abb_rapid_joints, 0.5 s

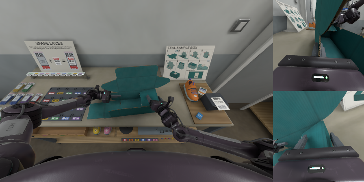R joints 19 56 -74 122 41 -35 -120, 491 -120 957, 90 24 -36, 11 -93 -35, 80. L joints 57 45 -105 63 25 68 -111, 528 128 928, 3 -100 -5, -100 -3 -3, 3. Torso joints 790. Base. Head 0 52. Camera 130 0 1494, 61 0 -79, 0 -100 0
T_ROB_R: MoveAbsJ [18.8,55.9,-74.3,122.3,40.8,-34.7,-119.8], vmax, fine, tool0;
T_ROB_R: g_MoveTo 80.3;
T_ROB_L: MoveAbsJ [57.4,45.0,-104.7,62.9,24.9,67.8,-111.3], vmax, fine, tool0;
T_ROB_L: g_MoveTo 3.5;
Set_torso [790.3];
Set_base [0.0,0.0,0.0];
Set_head [-0.1,52.0];

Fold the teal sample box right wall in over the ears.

T_ROB_R: MoveAbsJ [23.8,53.7,-75.6,123.4,35.0,-50.2,-129.6], vmax, fine, tool0;
T_ROB_R: g_MoveTo 67.7;
T_ROB_L: MoveAbsJ [57.8,44.2,-105.2,62.0,24.7,69.3,-111.7], vmax, fine, tool0;
T_ROB_L: g_MoveTo 0.0;
Set_base [0.0,-0.1,0.0];
